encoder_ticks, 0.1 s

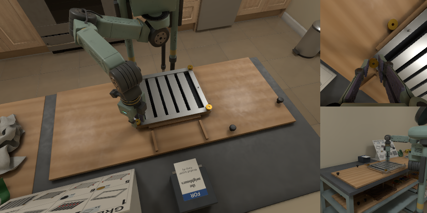R joints 76 116 -83 99 -63 93 159, 677 -179 949, 0 0 -100, -72 69 0, 23. Torso joints 583. Base. Camera 1026 -164 1556, -54 12 -84, 24 97 -1
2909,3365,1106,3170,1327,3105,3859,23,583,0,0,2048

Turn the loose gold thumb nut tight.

2906,3362,1108,3167,1325,3108,3837,39,583,0,0,2048
